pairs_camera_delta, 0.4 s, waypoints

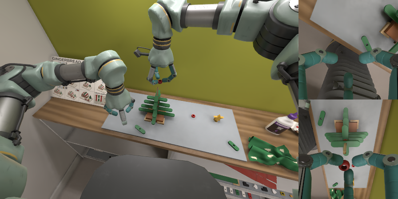R 43 -79 524, 0 69 72, 69 -52 50, 20, tips 0 -19 132, 14 8 131, -16 10 132. L -114 71 524, 0 69 72, 64 -55 53, 42, tips 0 29 132, 25 -14 132, -25 -14 133. Base. Camera 567, 0 -69 -72

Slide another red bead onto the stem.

R: position x=-3 y=+3 z=+3 rotation rx=+0.1 ry=-0.2 rz=+0.2 grip=-3 thumb thumb_x=+0 thumb_y=+1 thumb_z=-1 index index_x=+0 index_y=+0 index_z=+0 middle middle_x=+1 middle_y=-1 middle_z=-1 | L: position x=+3 y=+0 z=+0 rotation rx=+0.0 ry=-0.1 rz=+0.1 grip=-1 thumb thumb_x=+0 thumb_y=+0 thumb_z=+0 index index_x=+0 index_y=+0 index_z=+0 middle middle_x=+0 middle_y=+0 middle_z=+0 | base forward=+0 left=+0 turn_left=+0.0
